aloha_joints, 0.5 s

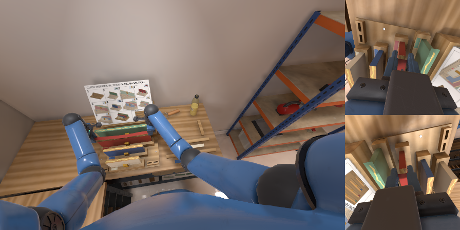R joints -29 27 73 8 -95 120, 531 74 172, 0 16 -99, -100 0 0, 23. L joints 26 24 78 0 -101 64, 530 437 170, 0 1 -100, 100 0 0, 23. Torso joints 829. Base. Camera 103 -10 933, 58 -9 -81, -15 -99 0
[0.455, 0.421, 1.357, -0.004, -1.771, 1.118, 0.24, -0.514, 0.472, 1.272, 0.140, -1.663, 2.103, 0.24, 0.829, 0.000, 0.000, 0.000]

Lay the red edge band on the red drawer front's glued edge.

[0.456, 0.428, 1.311, -0.003, -1.740, 1.117, 0.22, -0.513, 0.475, 1.231, 0.139, -1.627, 2.097, 0.22, 0.829, 0.000, 0.000, 0.000]
